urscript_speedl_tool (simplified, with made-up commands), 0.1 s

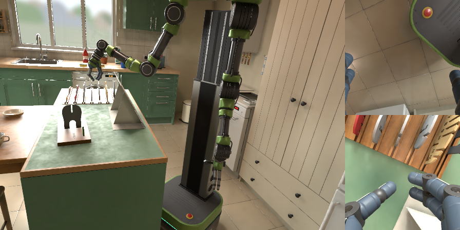R -520 342 1549, -6 97 24, 66 -15 74, 16, tips 0 -17 146, 12 16 147, -12 16 147. L 335 798 1101, -1 100 -10, 11 10 99, 126, tips 0 75 145, 12 -74 147, -12 -74 147. Base. Camera 1427, 3 34 94, 100 -9 0

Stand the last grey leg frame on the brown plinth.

right: speedl(in_tool([0.108, 0.205, 0.059, -0.11, -0.11, 0.58]), a=5)
right: rq_move(222)
right: set_thumb([0.000, 0.000, 0.000])
right: set_index([0.000, 0.000, 0.000])
right: set_middle([0.000, 0.000, 0.000])
left: speedl(in_tool([0.000, 0.000, 0.000, 0.00, 0.00, 0.00]), a=5)
left: rq_move(0)
left: set_thumb([0.000, 0.000, 0.000])
left: set_index([0.000, 0.000, 0.000])
left: set_middle([0.000, 0.000, 0.000])
set_base([0.000, 0.000, 0.00])
